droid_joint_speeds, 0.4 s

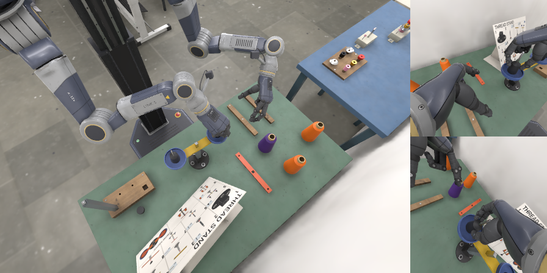R joints -5 38 -59 85 8 -77 45, 460 117 212, -1 1 -100, 93 37 0, 25, tips 15 26 124, 24 66 125, 6 66 125, -10 43 56, -22 42 51. L joints 53 21 -21 81 58 -93 -28, 454 274 202, -16 -59 -79, -96 26 0, 96, tips 15 11 124, 24 -103 125, 6 -104 125, -10 -40 66, -22 -39 60. Torso joints 692. Base. Camera 699 -112 900, -33 23 -92, 61 79 -1

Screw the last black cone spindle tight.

[-0.95, 0.35, 0.50, -0.83, -0.44, -1.08, 1.92, 0.89, 0.001, 0.009, -0.003, 0.000, -0.002, -0.002, 0.000, -0.004, -0.002, 0.000, 0.000, 0.000, 0.000, 0.000, 0.000, 0.00, 0.00, 0.00, 0.00, 0.00, 0.00, 0.00, 0.00, 0.000, 0.000, 0.000, 0.000, 0.000, 0.000, 0.000, 0.000, 0.000, 0.000, 0.000, 0.000, 0.000, 0.000, 0.000, -0.001, 0.000, 0.000, 0.000]
